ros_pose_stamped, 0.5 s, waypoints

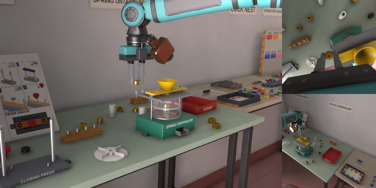R 600 227 187, -1 0 -100, -22 -97 1, 24. Camera -207 982 396, 70 -68 -23, -69 -72 2
pose: {position: {x: 0.5995, y: 0.2268, z: 0.1870}, orientation: {x: 0.994, y: -0.113, z: -0.003, w: 0.003}}
gripper: {position: 0.0238}

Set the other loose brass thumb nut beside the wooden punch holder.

pose: {position: {x: 0.6681, y: 0.2623, z: 0.0697}, orientation: {x: 0.768, y: -0.640, z: -0.001, w: 0.001}}
gripper: {position: 0.0160}
